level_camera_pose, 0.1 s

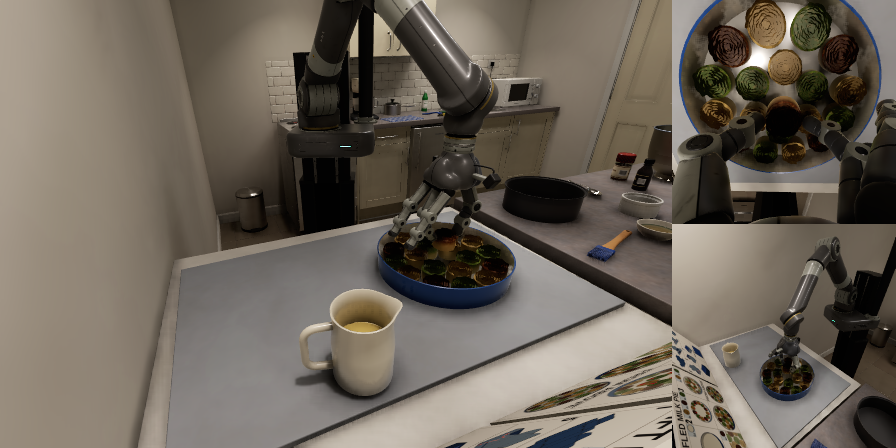R 231 323 627, -3 100 -1, -92 -4 -39, 46, tips 0 -36 176, 30 113 166, 0 34 178, -30 113 166. Base. Camera 435, -2 43 90, 100 4 0
R558581407497600499408496461046t500500500i500500500m500500500r500500500 B500500500

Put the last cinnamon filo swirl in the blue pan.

R557583407497600499408497461031t500502499m500496499
